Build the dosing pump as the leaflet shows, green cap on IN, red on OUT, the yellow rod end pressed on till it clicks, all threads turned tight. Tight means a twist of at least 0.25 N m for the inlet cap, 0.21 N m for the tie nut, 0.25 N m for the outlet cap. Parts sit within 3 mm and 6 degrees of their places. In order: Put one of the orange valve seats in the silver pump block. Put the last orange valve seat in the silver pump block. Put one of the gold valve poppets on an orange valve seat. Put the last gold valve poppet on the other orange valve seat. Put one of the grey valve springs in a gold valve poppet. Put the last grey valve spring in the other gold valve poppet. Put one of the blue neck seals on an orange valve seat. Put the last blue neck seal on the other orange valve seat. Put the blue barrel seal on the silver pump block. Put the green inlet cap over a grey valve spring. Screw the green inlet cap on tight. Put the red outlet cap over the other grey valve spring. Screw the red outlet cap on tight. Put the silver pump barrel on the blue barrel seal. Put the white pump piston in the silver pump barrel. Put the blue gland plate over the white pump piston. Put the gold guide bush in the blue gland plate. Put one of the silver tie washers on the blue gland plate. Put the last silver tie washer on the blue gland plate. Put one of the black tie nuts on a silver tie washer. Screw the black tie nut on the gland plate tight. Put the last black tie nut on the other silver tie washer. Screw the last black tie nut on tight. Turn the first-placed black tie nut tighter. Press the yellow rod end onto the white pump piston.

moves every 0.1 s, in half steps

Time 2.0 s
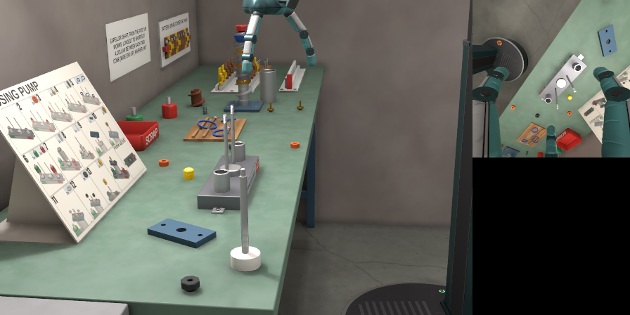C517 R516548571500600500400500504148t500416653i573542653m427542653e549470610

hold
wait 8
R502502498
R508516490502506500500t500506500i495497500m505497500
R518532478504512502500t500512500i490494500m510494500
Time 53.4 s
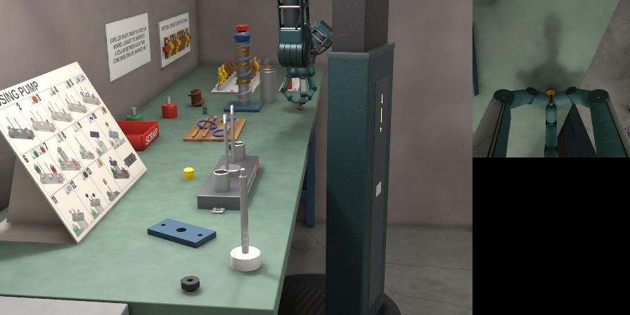C517 R552614768500600500591500458007t500489637i510506637m489506637e541562700

Rt500505500i495497500m505497500
Rt500500499i499499499m501499499
Rt500502498i496498497m503498497
Rt500504496i494497494m506497494
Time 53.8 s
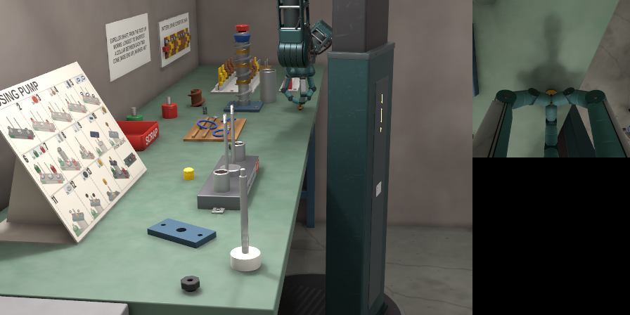C517 R552614768500600500591500458003t500490637i508505637m491505637e541562700

Rt500505496i493496494m507496494
R500490500
R499472498i494497496
R493452495
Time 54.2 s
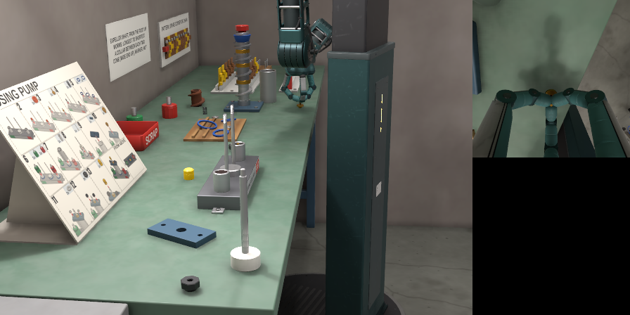C517 R552611768500600500591500458001t500491636i508504636m492505636e541562700

R482434486499500498500
R466428472500500496500
R445434456500500496500
R429446441500498496500
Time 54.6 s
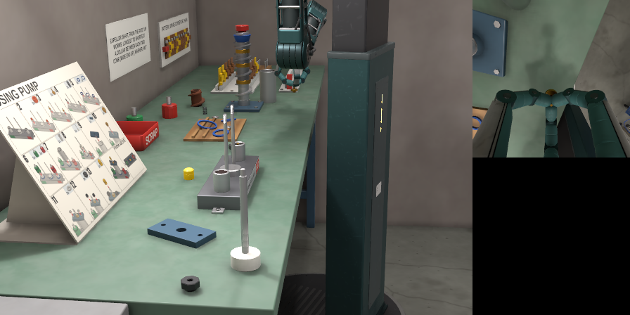C517 R544597762503600501591498458001t500491636i508504636m492505636e539562695

R423460433500494496500
R419472430501484497500
R418482429501472497500
R418488428501466497500
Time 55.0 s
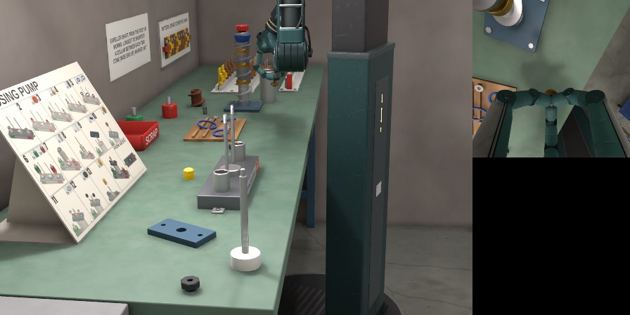C517 R527590747506600502595495469001t500491636i508504636m492505636e537561681

R418492427501464497500
R418494427501464497500
R418496427501464497500
R417496425501464497500
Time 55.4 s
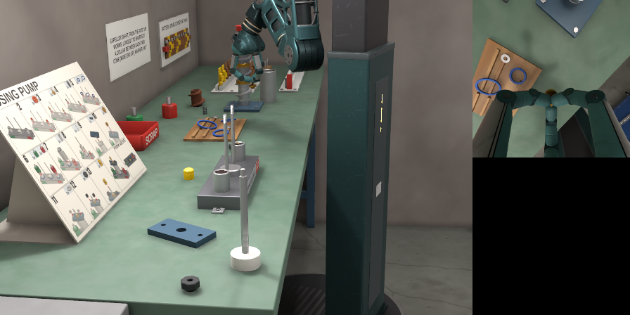C517 R510589731509599506600492495001t500491636i508504636m492505636e546560673

R418498424501462497500
R418500424501462497500
R419500421501464497500
R420498419501464497500
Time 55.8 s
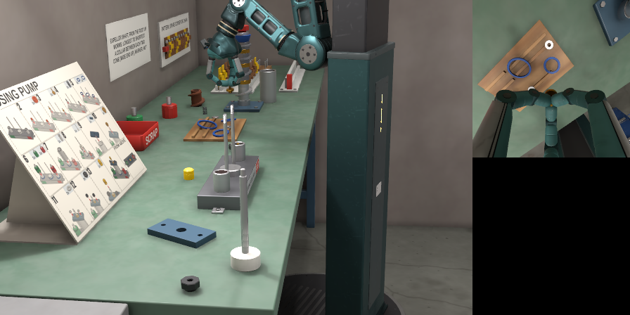C517 R493588714510599510597488522001t500491636i508504636m492505636e553560683

R420498419501464497500
R424496417500464496500
R428494415500464496500
R430490412500464496500
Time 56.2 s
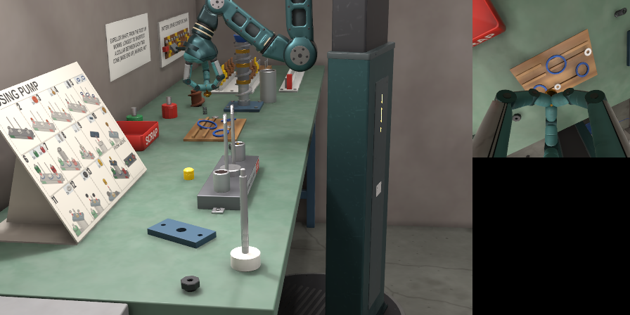C517 R477587697510598514587484547001t500491636i508504636m492505636e542562691

R435488407500464496500
R453490427500472496500
R476494465499486498500
R494498492
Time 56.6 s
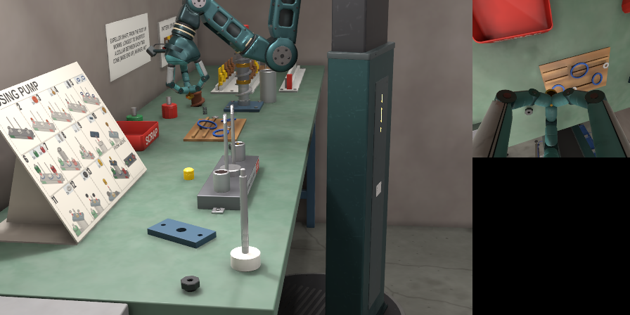C517 R467585682510598517576481562001t500491636i508504636m492505636e529562691

hold
hold
R498500501
hold
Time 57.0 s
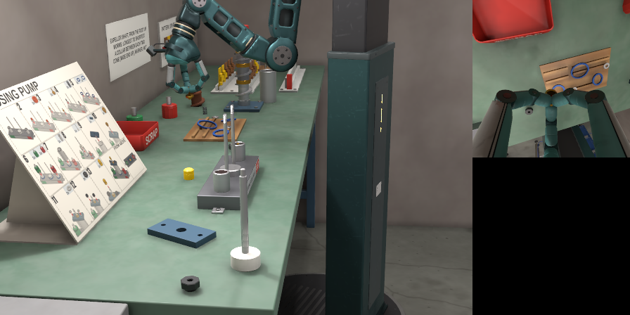C517 R467585682510598517576482563001t500491636i508504636m492505636e529562691

R496502500
hold
hold
hold
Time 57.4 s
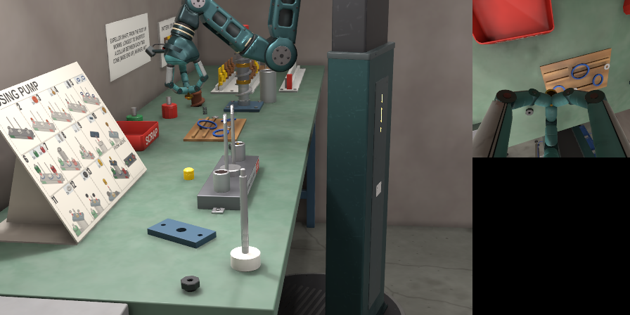C517 R467585682510598517576482563001t500491636i508504636m492505636e529562691

R482490458499484498500
R467482414500470496500
R466478394501464493500
R477478393501464493500
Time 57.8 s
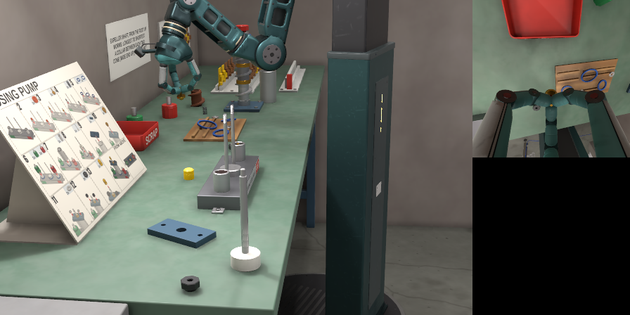C517 R462582668510598519563479575001t500491636i508504636m492505636e519560686

R488476393499464494500
R499474394497464495500
R508474394497466495500
R514474395497466495500
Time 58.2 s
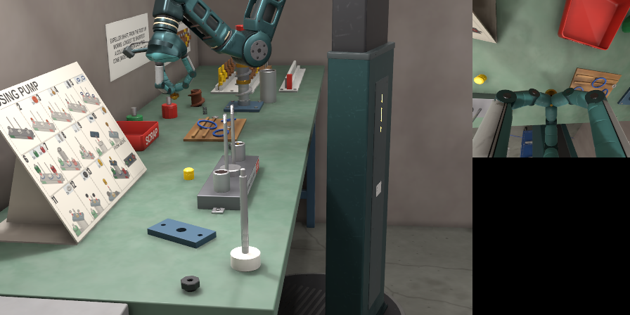C517 R461577644509597521540477589001t500491636i508504636m492505636e509555675

R519476393496464493500
R524478395496464493500
R530478397495466494500
R532480397496468495500
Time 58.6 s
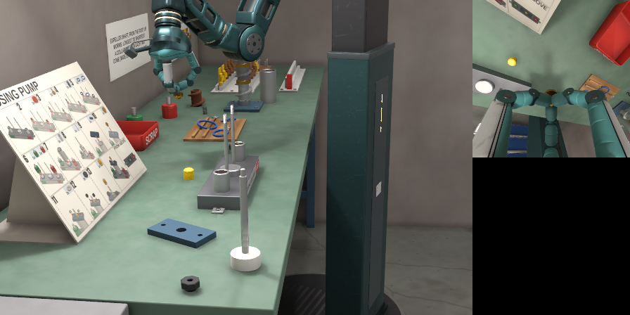C517 R466572621508597522514477596001t500491636i508504636m492505636e504549662

R535484398494474496500
R537486398495482498500
R537490398494490501500
R540494398493496504500
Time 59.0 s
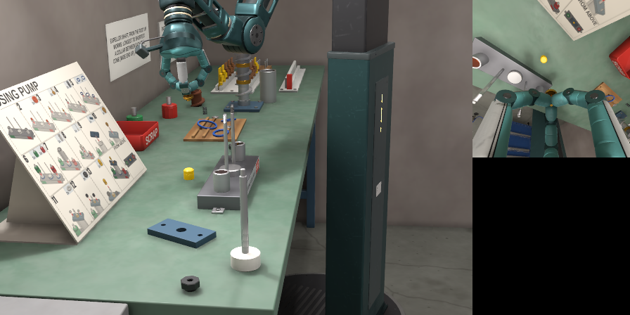C517 R473569599506598520499480598001t500491636i508504636m492505636e505543649

R542500399492500502500
R543508401490500503500
R542518404488502503500
R541530407488502503500
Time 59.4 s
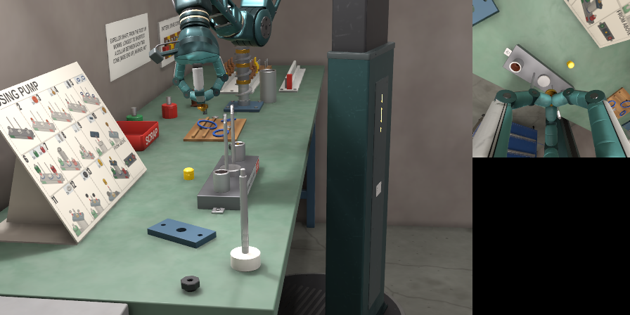C517 R483571577504599514499486599001t500491636i508504636m492505636e509538639

R537550415488500503500
R532566429487500504500
R525580450485500505500
R515586471484500503500
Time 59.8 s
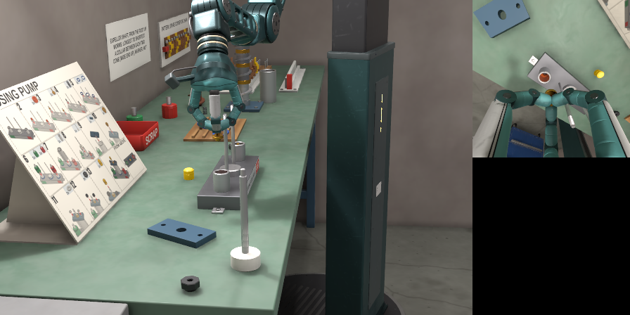C517 R490584561501600506499494600001t500491635i508504636m492505636e514536635

R505574488487500502500
R500550500492502502500
R498526501
R499510503498500501500
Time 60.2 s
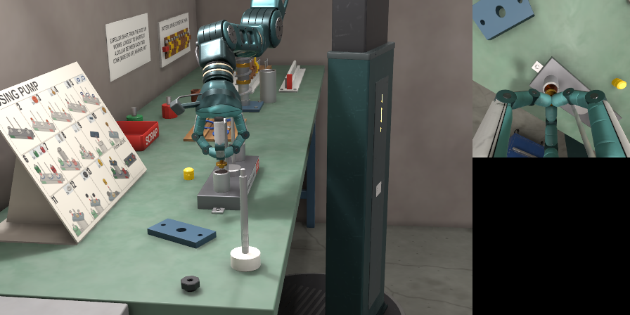C517 R491596559500600500499500600001t500491635i508504636m492505636e516539638

hold
hold
Rt500504498i495495496m505496496
hold
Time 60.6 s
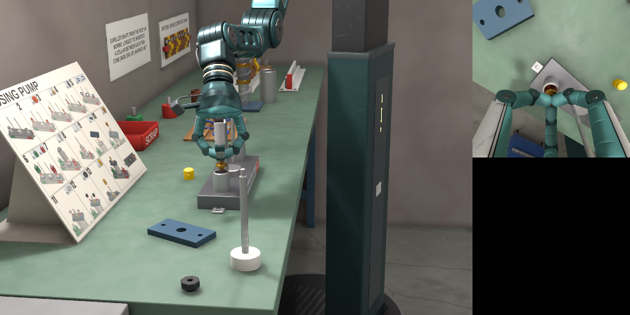C517 R491596559500600500499500600001t500491636i508504636m492505636e516539638

hold
R502498499i495495496m505496496
Ri495495496m505496496
Ri495495496m505496496
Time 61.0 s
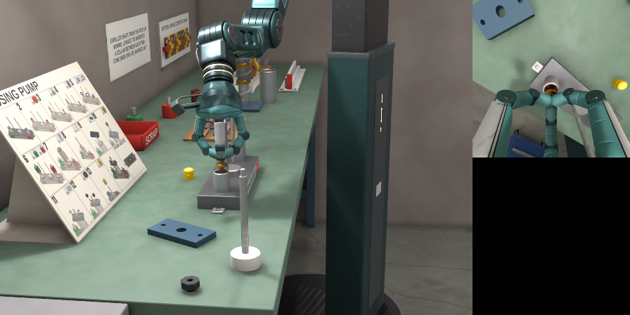C517 R491595559500600500499500600001t500491636i508504636m492505636e516539638

Ri495495496m505496496
Ri495495495m505496496
R500500500502500499500i495495495m505496496
R497500499504500498500i495495495m505496496
R496504497504500498500i495495496m505495496
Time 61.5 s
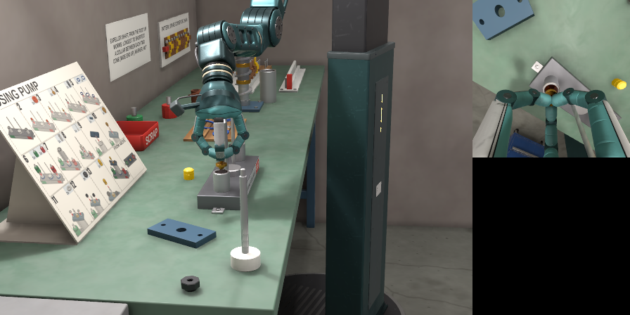C517 R491595559500600502499498600001t500492636i508504636m492505636e516538637

R497510499i495495496m505495496
R500516500i495495496m505495496
R500520500i495495496m505495496
R501522502t500504497i495495496m505495496
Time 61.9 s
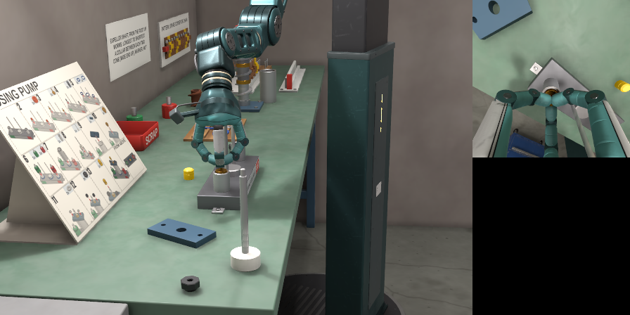C517 R490599559501600502499498600001t500492636i508504636m492505636e515537636

R500520500500500500500i495495496m505495496
R500516500i495495496m505495496
R500506500i495495496m505495496
Ri495495496m505495496
